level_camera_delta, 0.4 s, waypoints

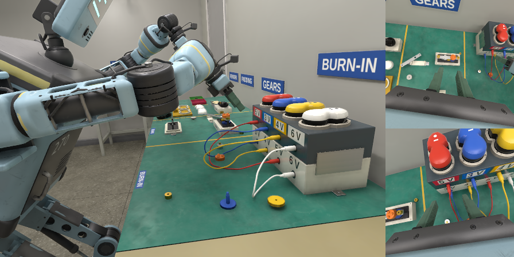R 143 162 779, 58 81 5, 9 0 -100, 60. L 17 17 1066, 54 84 -4, -7 0 -100, 31. Base. Camera 333, -2 29 96, 100 8 0

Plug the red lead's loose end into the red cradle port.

R448454496500500495500 L500500499 B500500500
